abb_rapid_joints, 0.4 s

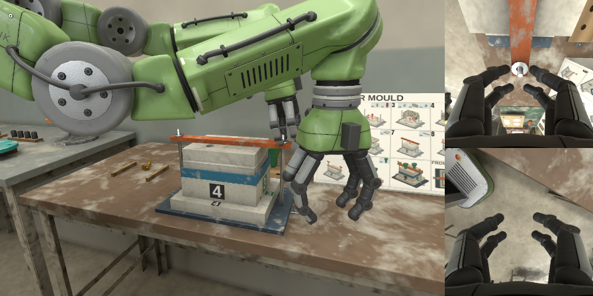R joints 30 -18 62 64 126 140 130, 422 -394 162, 0 0 -100, 84 -55 0, 48, tips 18 -32 147, 18 32 147, -18 31 147, -18 -31 147. L joints -35 43 22 32 38 -104 -82, 594 -187 200, 11 -19 -98, 86 50 0, 31, tips 18 25 146, 18 -23 146, -18 -16 144, -18 16 144. Torso joints 820. Base. Camera 78 -589 371, 59 76 -29, 78 -62 -4
T_ROB_R: MoveAbsJ [29.8,-17.9,62.4,64.2,126.2,139.5,129.7], vmax, fine, tool0;
T_ROB_R: g_MoveTo 48.0;
T_ROB_R: Set_thumb [18.4,-32.3,146.9];
T_ROB_R: Set_index [18.4,31.7,146.6];
T_ROB_R: Set_middle [-18.4,31.4,147.0];
T_ROB_R: Set_ring [-18.4,-31.4,146.9];
T_ROB_L: MoveAbsJ [-34.8,42.7,22.4,32.3,37.7,-103.6,-82.4], vmax, fine, tool0;
T_ROB_L: g_MoveTo 31.5;
T_ROB_L: Set_thumb [18.4,24.6,146.4];
T_ROB_L: Set_index [18.4,-22.8,146.2];
T_ROB_L: Set_middle [-18.4,-16.4,144.4];
T_ROB_L: Set_ring [-18.4,16.3,144.4];
Set_torso [820.5];
Set_base [0.0,0.0,0.0];

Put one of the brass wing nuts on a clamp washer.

T_ROB_R: g_MoveTo 48.5;
T_ROB_R: Set_thumb [18.4,-32.0,147.2];
T_ROB_R: Set_index [18.4,32.0,146.7];
T_ROB_R: Set_middle [-18.4,31.2,146.7];
T_ROB_R: Set_ring [-18.4,-31.3,146.7];
T_ROB_L: MoveAbsJ [-34.8,42.7,22.5,32.2,37.8,-103.9,-82.3], vmax, fine, tool0;
T_ROB_L: g_MoveTo 37.9;
T_ROB_L: Set_thumb [18.4,26.1,146.4];
T_ROB_L: Set_index [18.4,-26.3,146.1];
T_ROB_L: Set_middle [-18.4,-25.7,146.5];
T_ROB_L: Set_ring [-18.4,25.6,146.5];
Set_base [0.1,0.1,0.0];
